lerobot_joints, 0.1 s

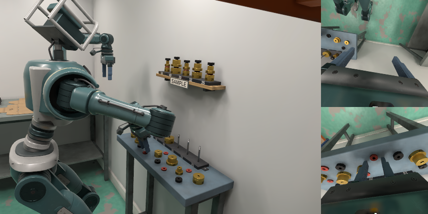R joints 77 43 -98 131 -129 82 -92, 375 -125 28, 34 2 -94, -7 100 0, 38. L joints -3 123 31 123 132 -92 44, 303 286 313, 0 0 -100, 0 100 0, 110. Torso joints 346. Base. Camera -48 -1029 494, 46 85 -25, 88 -47 6
{"right_j1.pos": 76.9, "right_j2.pos": 43.4, "right_j3.pos": -98.3, "right_j4.pos": 131.1, "right_j5.pos": -128.9, "right_j6.pos": 82.3, "right_j7.pos": -91.8, "right_grip.pos": 34, "left_j1.pos": -2.9, "left_j2.pos": 123.2, "left_j3.pos": 31.1, "left_j4.pos": 122.8, "left_j5.pos": 132.2, "left_j6.pos": -91.7, "left_j7.pos": 43.8, "left_grip.pos": 100, "t1.pos": 345.6, "forward.pos": 0.0, "left.pos": 0.0, "turn_left.pos": 0.0}

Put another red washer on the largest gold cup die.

{"right_j1.pos": 75.7, "right_j2.pos": 43.3, "right_j3.pos": -99.2, "right_j4.pos": 130.3, "right_j5.pos": -130.8, "right_j6.pos": 81.2, "right_j7.pos": -92.1, "right_grip.pos": 34, "left_j1.pos": -2.8, "left_j2.pos": 123.2, "left_j3.pos": 31.1, "left_j4.pos": 122.8, "left_j5.pos": 132.2, "left_j6.pos": -91.7, "left_j7.pos": 43.7, "left_grip.pos": 100, "t1.pos": 345.6, "forward.pos": -0.1, "left.pos": 0.0, "turn_left.pos": 0.0}
